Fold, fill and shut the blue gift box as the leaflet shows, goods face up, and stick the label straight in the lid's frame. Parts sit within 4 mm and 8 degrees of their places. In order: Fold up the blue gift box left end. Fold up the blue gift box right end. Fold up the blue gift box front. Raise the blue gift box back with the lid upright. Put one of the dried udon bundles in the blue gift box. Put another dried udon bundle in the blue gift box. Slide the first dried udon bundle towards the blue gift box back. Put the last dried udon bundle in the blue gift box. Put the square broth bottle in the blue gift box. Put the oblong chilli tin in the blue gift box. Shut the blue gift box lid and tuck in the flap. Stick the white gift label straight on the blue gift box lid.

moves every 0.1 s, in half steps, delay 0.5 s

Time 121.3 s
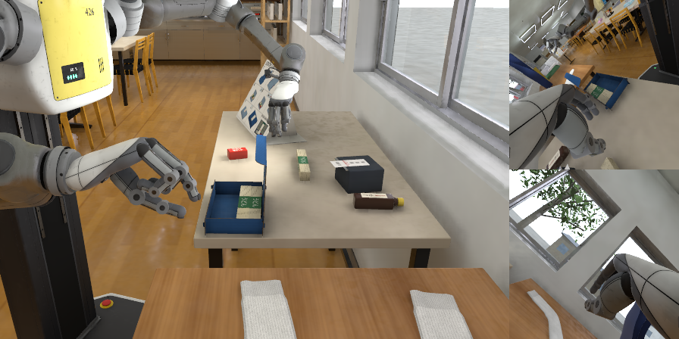C523 R476568388576565490565425511005t516535634i517565636m507547581r489544571e338570390 L522601577508599492539505592046t514480634i526418636m507418636r489456571e471511650

B486544463
B489533473
B493520484
hold
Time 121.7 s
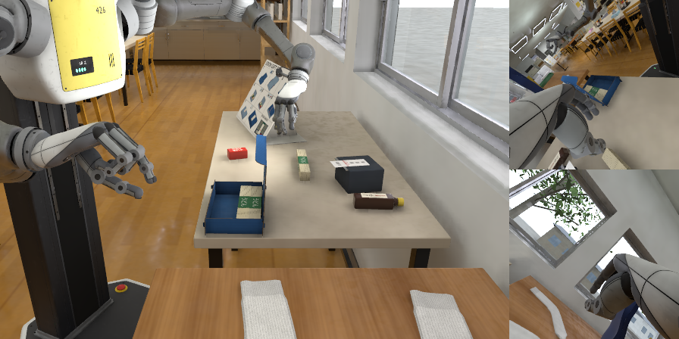C523 R458566401574564480566425503005t516535634i517565636m507547581r489544571e322570418 L528601582507599490550505586046t514480634i526418636m507418636r489456571e486511659

hold
hold
hold
hold
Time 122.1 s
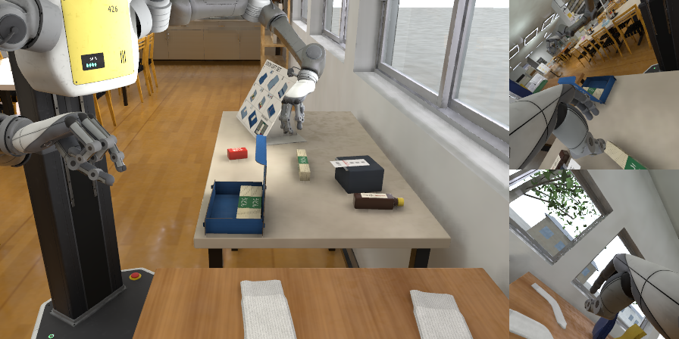C523 R446566412572564473566425497005t516535634i517565636m507547581r489544571e310570444 L533601585505599489559506581046t514480634i526418636m507418636r489456571e501512665

hold
hold
hold
hold
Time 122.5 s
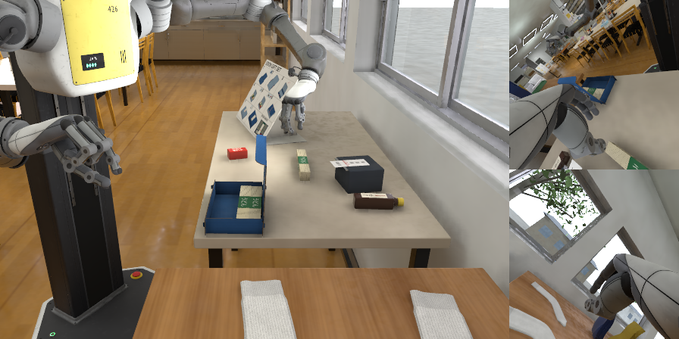C523 R445567410571564473566425496005t516535634i517565636m507547581r489544571e309570446 L533601583506599490559505580046t514480634i526418636m507418636r489456571e502511666

hold
L499482503502514499500
L502466506505528496500
L507472506507538495500
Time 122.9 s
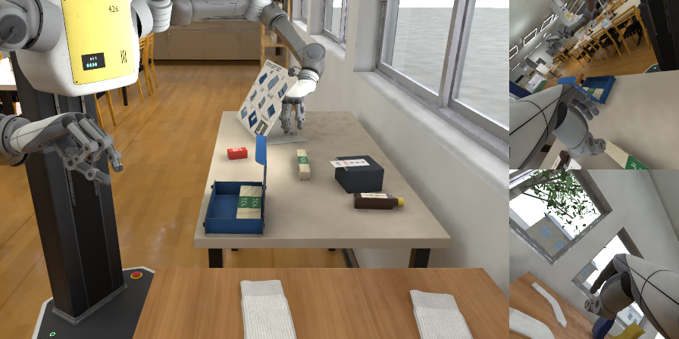C523 R445567411571564473566425496005t516535634i517565636m507547581r489544571e309570446 L533601584506599489559505580046t514480634i526418636m507418636r489456571e502511666

L510490509509546494500
L517512515509554494500
L523532521509558496500
L531554535509558507500
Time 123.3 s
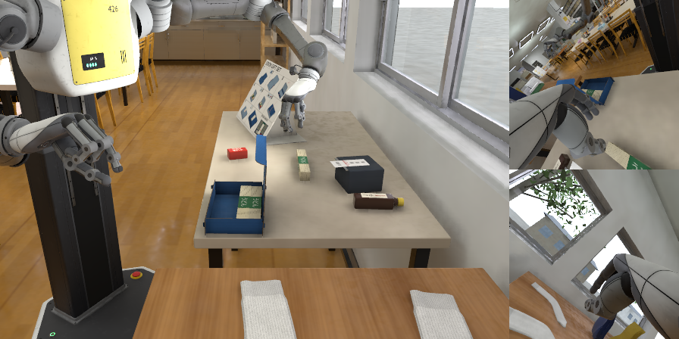C523 R445567411571564473566425496005t516535634i517565636m507547581r489544571e309570446 L533599584506599490565504576046t514480634i526418636m507418636r489456571e502511665

L533570545508556516500
L525578542508548520500
L517578532507540523500
L508572520505532519500
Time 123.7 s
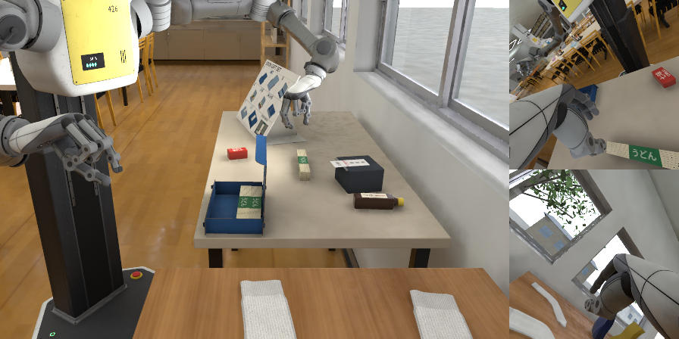C523 R445567411571564473566425496005t516535634i517565636m507547581r489544571e309570446 L536599587507600493587498549046t514480634i526418636m507418636r489456571e506511659

L504560509503524512500
L500538504502514506500
L499516503501506502500
L499504503502502499500
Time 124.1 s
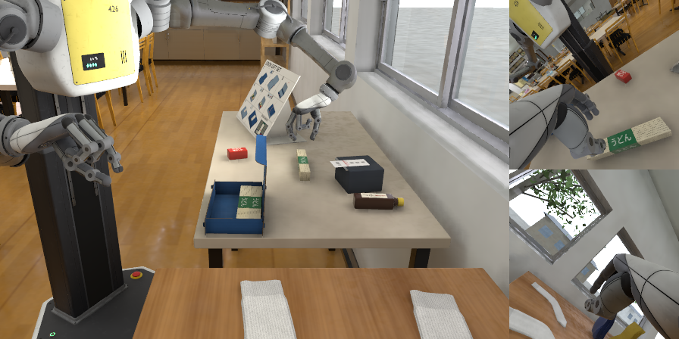C523 R445567411571564473566425496005t516535634i517565636m507547581r489544571e309570446 L542614596492600497599508513046t514480634i526418636m507418636r489456571e513523643

hold
hold
L501510502
L503524503
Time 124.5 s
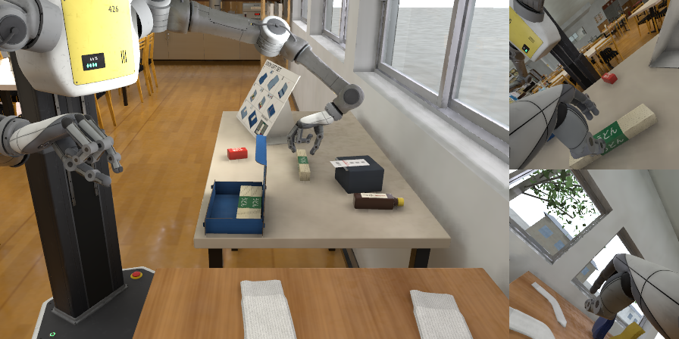C523 R445567411571564473566425496005t516535634i517565636m507547581r489544571e309570447 L543625598483598500598517498046t514480634i526418636m507418636r489456571e515537630

L501532502
L501532502
L498528501
L496520501
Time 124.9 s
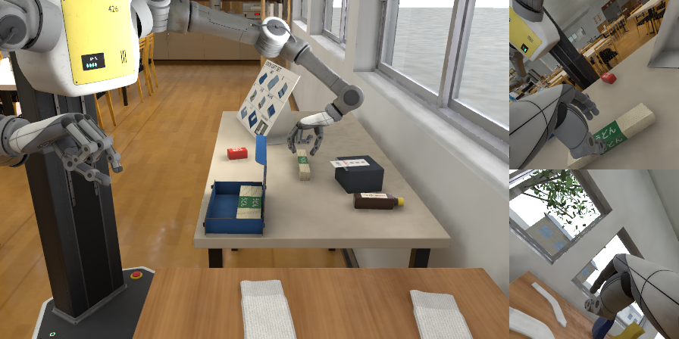C523 R445567411571564473566425496005t516535634i517565636m507547581r489544571e309570447 L543625598483599500598517498046t514480634i526418636m507418636r489456571e515537629

L498510501
hold
hold
hold
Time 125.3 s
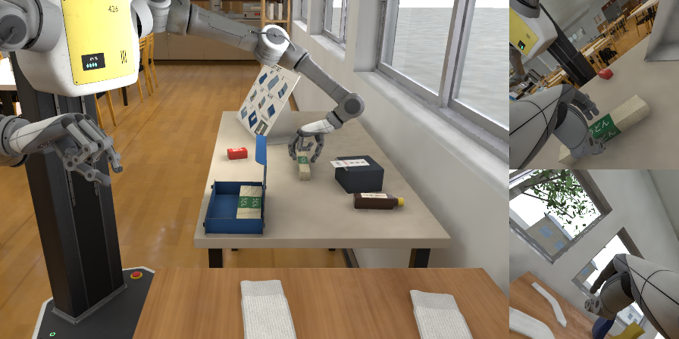C523 R445567411571564473566425496005t516535634i517565636m507547581r489544571e309570447 L544632598482598500598518498046t514480634i526418636m507418636r489456571e514543625

hold
Lt501496500i500504500m500504500
Lt501492501i500508500m500508500
Lt502489501i500510500m500511500
Lt502490500i500511500m500506500
Lt501495500i500506500m500501500
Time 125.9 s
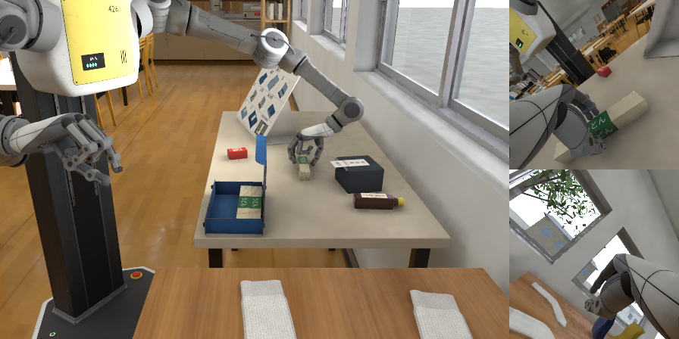C523 R445567411571564473566425496005t516535634i517565636m507547581r489544571e309570447 L544635598483599501598517498046t514480634i526418636m507418636r489456571e514546624

Lt500495498i499502499m499504498
Lt501487496i499506498m499508497r500500498
Lt502479494i498510497m499511496r500500497
Lt502477493i499511497m500511496r500500497
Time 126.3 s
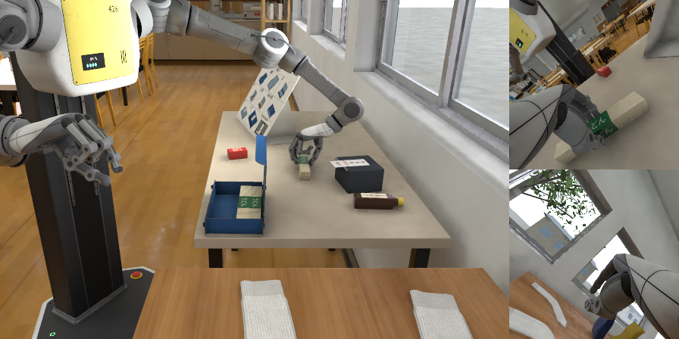C523 R445567411571564473566425496005t516535634i517565636m507547581r489544571e309570447 L544635598483599501598517498029t515472635i526426636m507426636r489456571e514546624

Lt502478493m500511496r500500497
L496496501t502478493r500500497
L497492503t502478493r500500497
L499480503t502478493r500499497
L498466501t502478493r500499497
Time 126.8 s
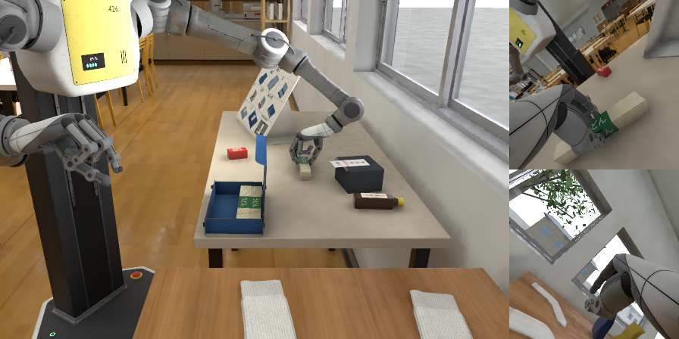C523 R445567411571564473566425496005t516535634i517565636m507547581r489544571e309570447 L544635598483599501598517498027t515471634i526428636m507428635r489456569e514546624

L498454501t502478493r500499497
L496446501t502478493r500499497
L496454501t502478493
L498472501t502478493i498511497r500499499
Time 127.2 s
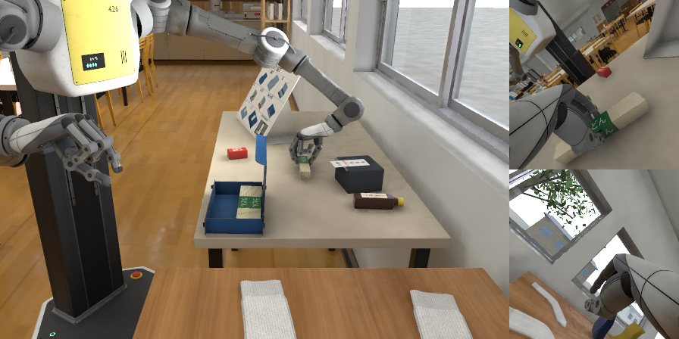C523 R445567411571564473566425496005t516535634i517565636m507547581r489544571e309570447 L544634598483599501599517498026t515470634i526428635m507428635r489456565e514545624

Lt502478493r500499499
Lt501478493
Lt501478493
Lt501478493
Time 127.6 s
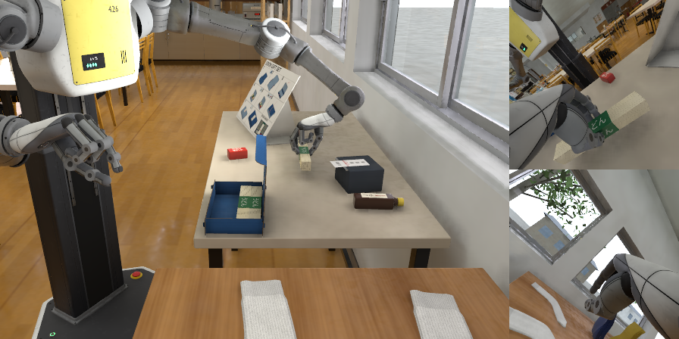C523 R445567411571564473566425496005t516535634i517565636m507547581r489544571e309570447 L544624598483599501599517498026t515470634i526428635m507428635r489455561e515538629

Lt501478493
Lt501478493
L498496501t501478493
L494492500499494498500t501478493e500488506
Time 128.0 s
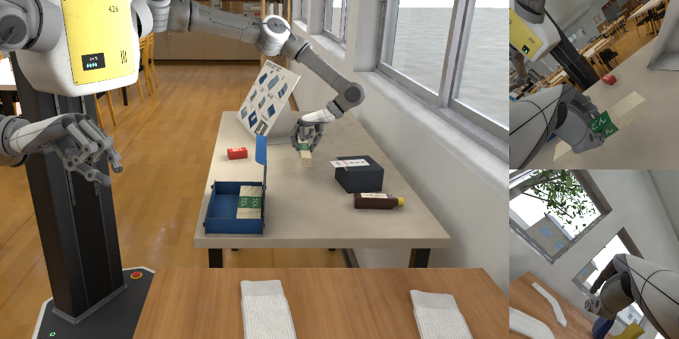C523 R445567411571564473566425496005t516535634i517565636m507547581r489544571e309570447 L544623598483599501598517498026t515470634i526428635m507428635r489454560e515536630

L486482497495482493500t501478493
L472476494491468488500t501478493
L454476488490456487500t501478493
L438480479487448488500t501478493
L428482470483442489500t501478493
L423486463481438490500t501478493
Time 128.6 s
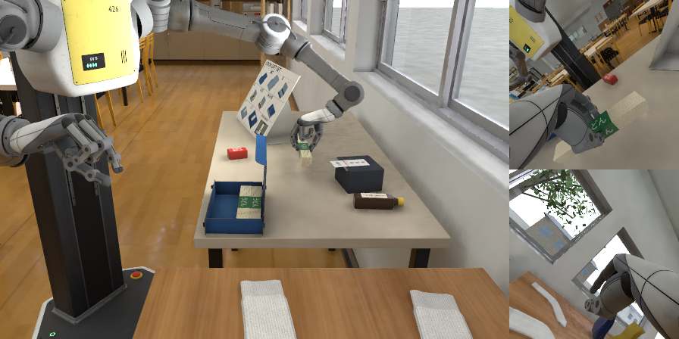C523 R445567411571564473566425496005t516535634i517565636m507547581r489544571e309570447 L543622598484599500599516501026t515470634i526428635m507428635r489454560e515535631

L422488460480438493500t501478494
L423488457479440495500t501478494
L424490455478440498500t501478493
L427490451477438501500t501478493
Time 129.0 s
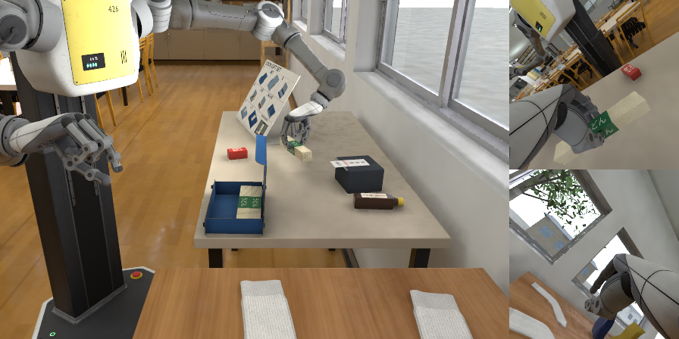C523 R445567411572564473566425496005t516535634i517565636m507547581r489544571e309570447 L534618593496599489594507533026t515470634i526428635m507428635r489454560e510526650

L428492449475438501500t501478493
L432492447475440503500t501478493
L436494446477440507500t501478493
L439494444478440509500t501478493
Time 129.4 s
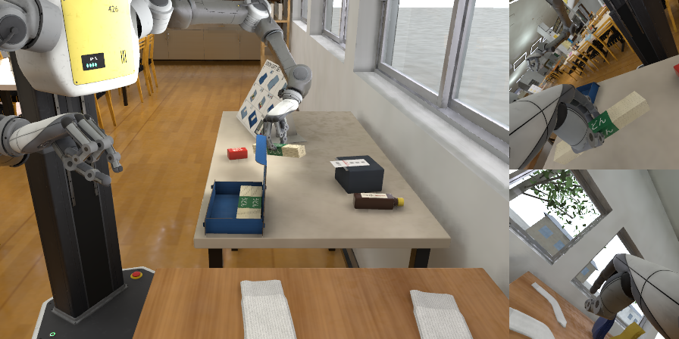C523 R445567411572564473566425496005t516535634i517565636m507547581r489544571e309570446 L518616584509597478571509570026t515470634i526428635m507428635r489454560e500521668

L444492445478440509500t501478493
L449490441478440509500t501478493
L454492438480440510500t500478493
L459492434482440514500t500478493e418660449
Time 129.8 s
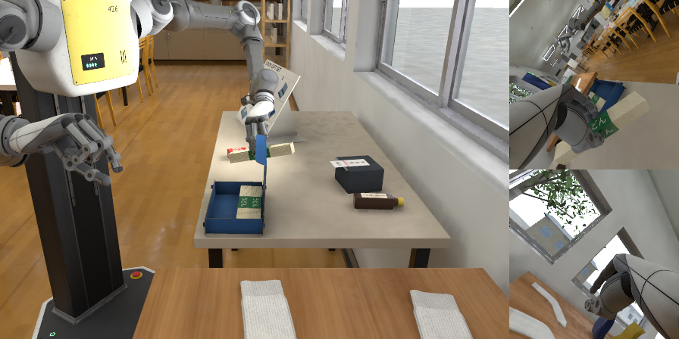C523 R445567411572564473566425496005t516535634i517565636m507547581r489544571e309570446 L505615572519593469533524591026t515470634i526428635m507428635r489454560e490527680

L465490432482438515500t500478493e417658421
L469492431485438517500t500478493e416652395
L472492429488440518500t500478493e417642369
L480494426490440519500t500478493e420624346
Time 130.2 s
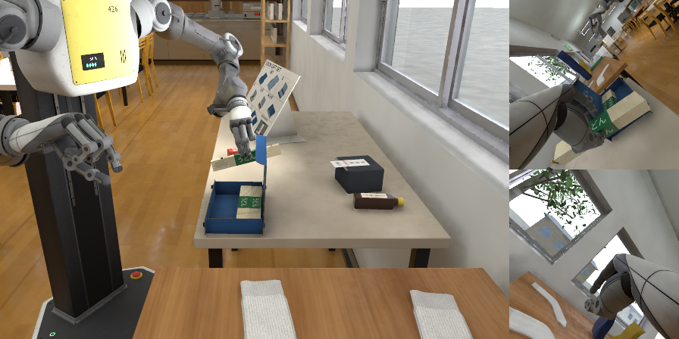C523 R445567411572564473566425496005t516535634i517565636m507547581r489544571e309570446 L494614559526590465489538592026t515470634i526428635m507428635r489454560e474555685

L486496426495440519500t500478493e427602329
L493500428499440520500t500478493e435576317
L498504430504440520500t500478493e449550316
L502508435508444520500t500478493e487522331
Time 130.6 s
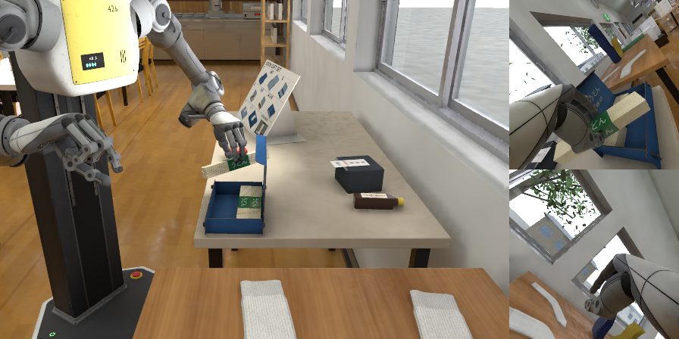C523 R445567411571564473566425496005t516535634i517565636m507547581r489544571e310570446 L487613544530590468446543572026t515470634i526428635m507428635r489454560e457588669

L505512447512450519500t500478493e502502353
L506514461515456516500t500478493e496496379
L504518477513466512500t500478493
L501514487510478509500t500478493
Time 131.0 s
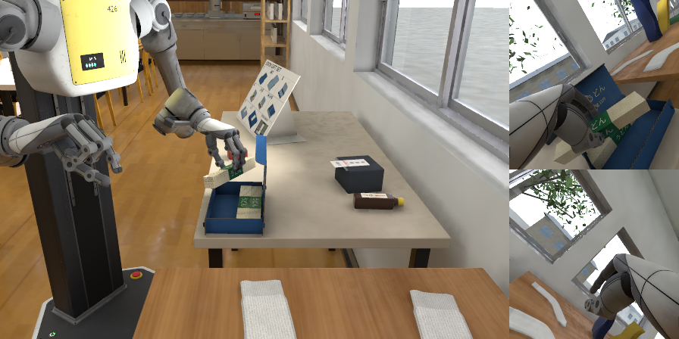C523 R445567411571564473566425496005t516535634i517565636m507547581r489544571e310570446 L485614529528594478415534539026t515470634i526428635m507428635r489454560e441610635

L500506496506490504500t500478493
L498500501503496501500t500478493
Lt500478493
Lt500478493
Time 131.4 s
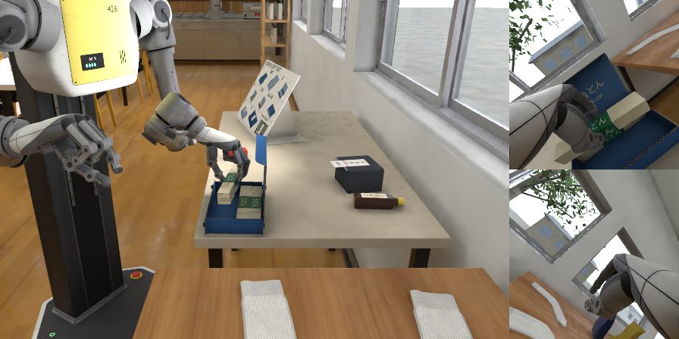C523 R445567411571564473566425496005t516535634i517565636m507547581r489544571e310570446 L486618519520598495402520509026t515470634i526428635m507428635r489454560e439613604

Lt500478493m499510497
Lt500478493
Lt500478493
Lt499478493
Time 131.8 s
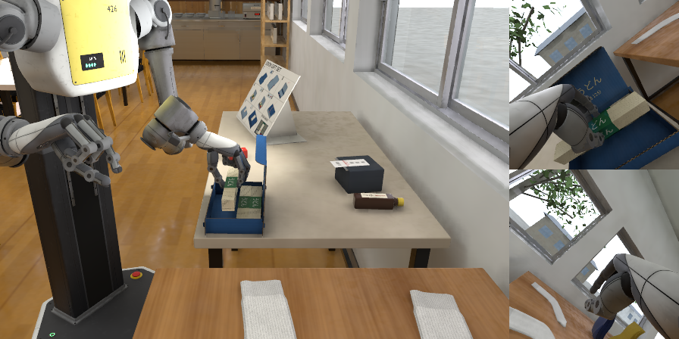C523 R445567411571564473566425496005t516535634i517565636m507547581r489544571e309570446 L486619518517599500401517502026t515470634i526428635m507428635r489454560e437612596

Lt499478493
Lt499478493
L501498504t499478493
Lt499478493
L500498504t499478493
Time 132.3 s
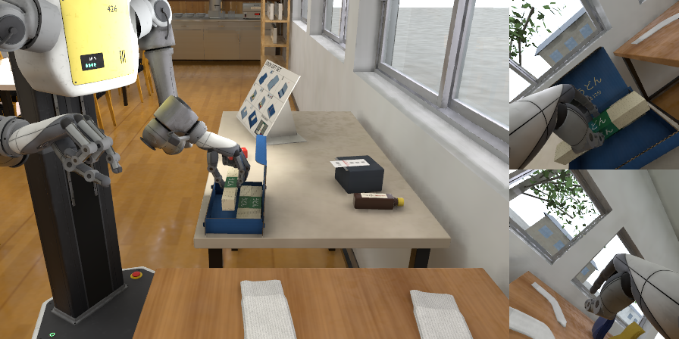C523 R445567411571564473566425496005t516535634i517565636m507547581r489544571e309570446 L486619518517599500401517502026t515470634i526428635m507428636r489454560e437612596

Lt499478493
Lt499478493
L499500503t499478493
L499512503t499478493
L500524504t499478493
L500532504t499478493
L499532503t499479493
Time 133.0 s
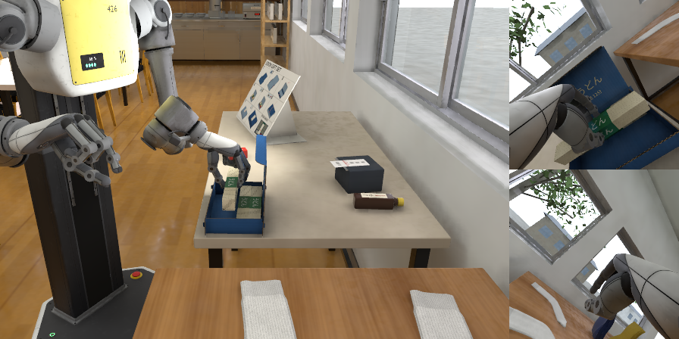C523 R445567411572564473566425496005t516535634i517565636m507547581r489544571e309570446 L487620518517599500401517502026t515470634i526428635m507428636r489454560e437612597

L499526503t498479493
L499520503t498478493
L499516503t498478493
L499514503t498478493
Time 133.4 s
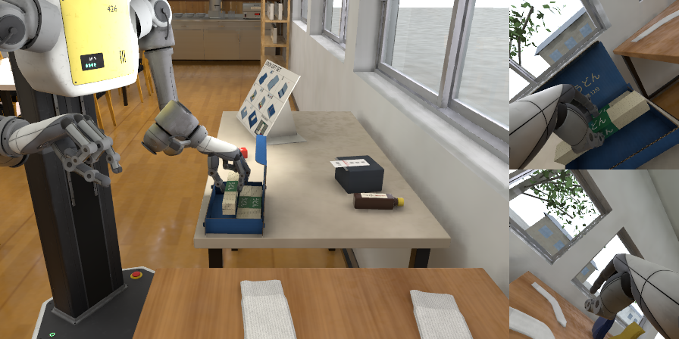C523 R445567411571564473566425496005t516535634i517565636m507547581r489544571e309570446 L487624518517599500401517502026t515470634i526428635m507428636r489454560e436612598

Lt498478493
L499500503t498478493
Lt498478494
Lt498478494
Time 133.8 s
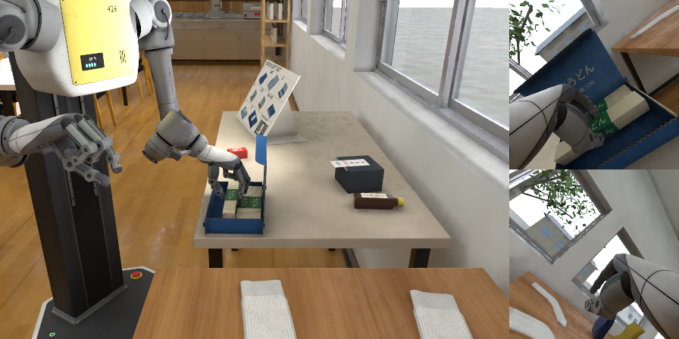C523 R445567411571564473566425496005t516535634i517565636m507547581r489544571e309570446 L487630518517599500401517502026t515471634i526428635m507428636r489454560e435613600

Lt498478494
Lt498478493m500510497
Lt498478493
Lt498478493
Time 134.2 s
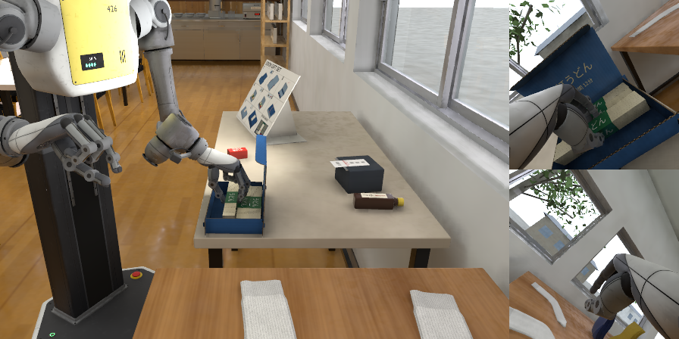C523 R445567411572564473566425496005t516535634i517565636m507547581r489544571e310570446 L487631518517598500402517502026t515471634i526428635m507428635r489454560e434613601

L501502502t498483495i499508497m500507497
Lt499494498i500503499m500503499
Lt500501500i500499500m500499500
hold
Li500498501m500498501
Lt500499500
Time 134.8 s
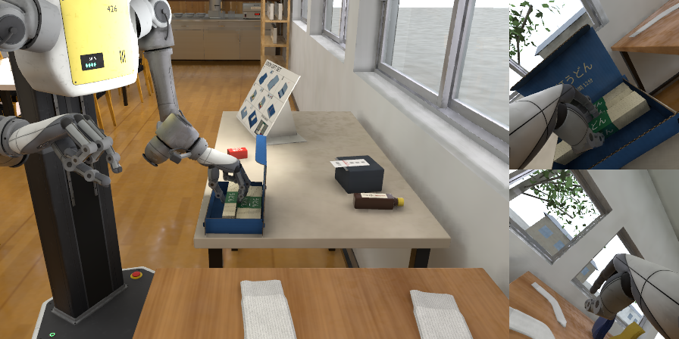C523 R445567411572564473566425496005t516535634i517565636m507547581r489544571e310570446 L487631518517598500402517502026t515471634i526428635m507428635r489454560e434613601

Lt500503500i500495501m500495501
Lt499504500i500493500m500494501
Li500493500m500494501
Li500495500m500495501
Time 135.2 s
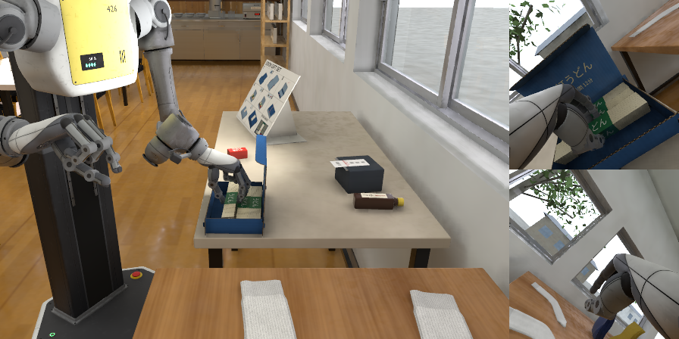C523 R445567411572564473566425496005t516535634i517565636m507547581r489544571e310570446 L487631518517598500402517502029t515473635i526428635m507428635r489454560e434613601

Li500501500
hold
Li500503500
L499496503m500497500
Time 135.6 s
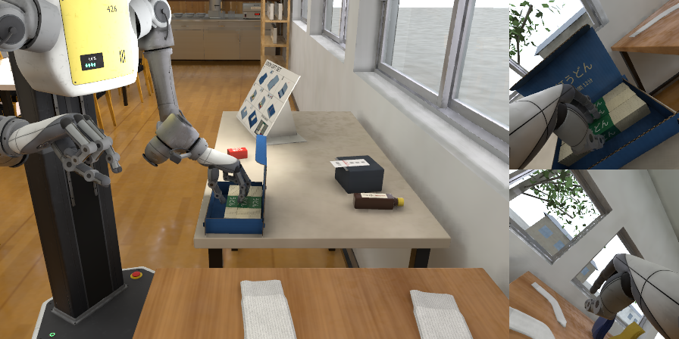C523 R445567411572564473566425496005t516535634i517565636m507547581r489544571e310570446 L487631518517598500402517502033t514475635i526425636m507425635r489454560e434613601

L499488503e510498498
L501478502m500501500r500501502
L501468502t500499500m500503500r500501506
L499456503r500501507
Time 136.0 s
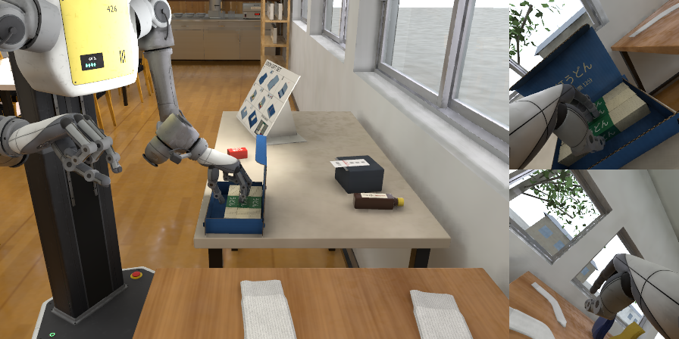C523 R445567411572564473566425496005t516535634i517565636m507547581r489544571e310570446 L487631518517598500402517502037t514476635i526423636m507423635r489454560e434613601

L499450503m500502500r500501506
L501466502r500501505
L501486502r500501504
hold
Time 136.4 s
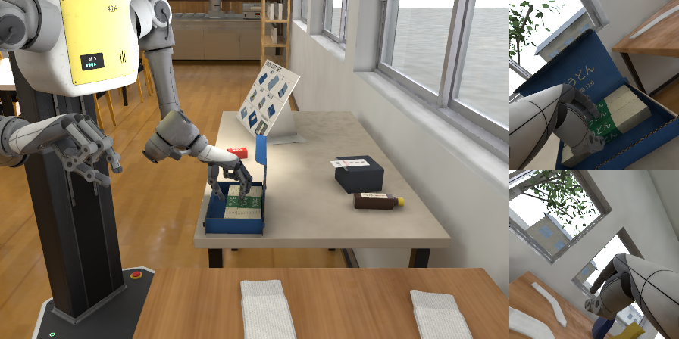C523 R445567411571564473566425496005t516535634i517565636m507547581r489544571e310570446 L487628518517599500401517502038t514476635i526424636m507421636r489454561e436613600

L499498503
L499498503
hold
hold
